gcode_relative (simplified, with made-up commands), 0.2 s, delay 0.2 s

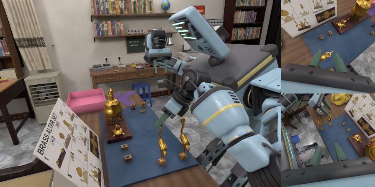R 360 -132 342, 16 55 -82, 96 -28 0, 40. L 470 118 213, 40 -41 -82, -71 -70 0, 40. Base. Camera 695 637 533, -26 -90 -34, -95 29 -5

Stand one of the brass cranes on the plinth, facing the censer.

T2 G91 G1 X0.0 Y0.0 Z0.0 A0.0 B0.0 C0.0 S0.4
